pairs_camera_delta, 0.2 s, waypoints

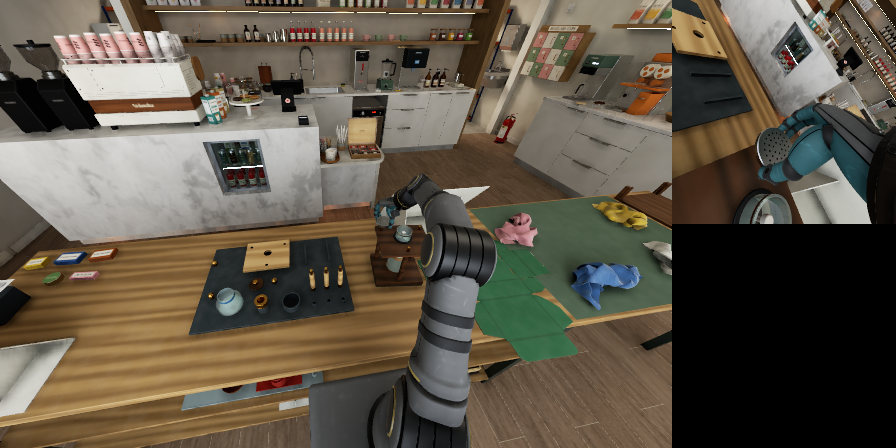R 171 -14 805, 0 75 67, -52 -57 64, 52, tips 13 4 104, 20 68 105, 6 68 105. Base. Head -9 41. Camera 1571, 0 -75 -66

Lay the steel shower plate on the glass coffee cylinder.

position x=+54 y=+4 z=-22 rotation rx=-0.5 ry=+0.4 rz=+0.3 grip=-14 thumb thumb_x=+1 thumb_y=+14 thumb_z=-1 index index_x=-1 index_y=-8 index_z=-1 middle middle_x=+0 middle_y=-6 middle_z=-1 | base forward=+0 left=+0 turn_left=+0.0 | head pan=+0.1 tilt=+0.0
